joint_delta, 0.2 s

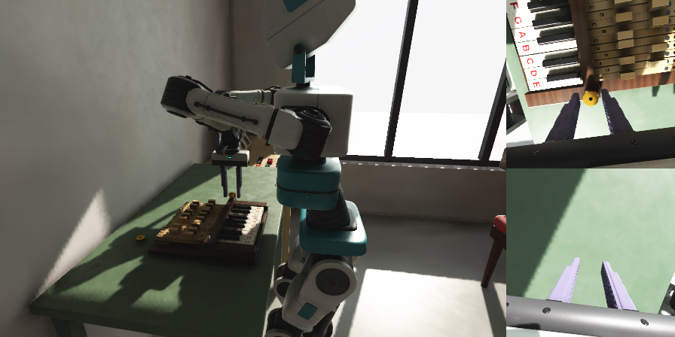R joints 95 63 -90 112 -87 93 -44, 418 -295 151, 0 0 -100, -100 -5 0, 40. L joints 107 3 -112 109 -80 65 13, 314 -37 82, 0 0 -100, 100 3 0, 40. Torso joints 356. Base. Camera 47 871 525, 19 -92 -34, -98 -20 -1

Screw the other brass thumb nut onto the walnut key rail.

R497481505526502500475506 L510507511502512510493504 B500500500
